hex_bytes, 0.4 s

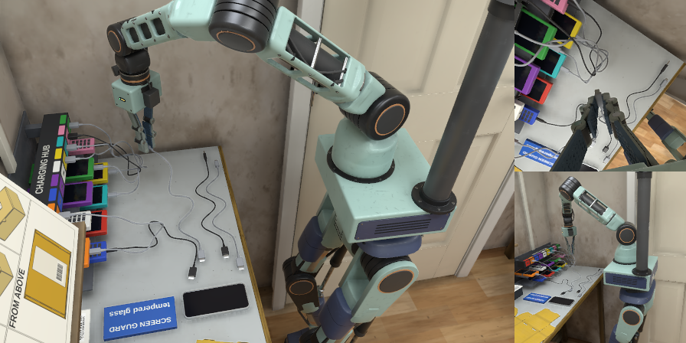R -248 740 913, 0 100 1, 53 -1 84, 11. Base. Camera 929, 2 67 74, 100 -3 0

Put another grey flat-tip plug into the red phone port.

7773718D67FC808348FFF800800800
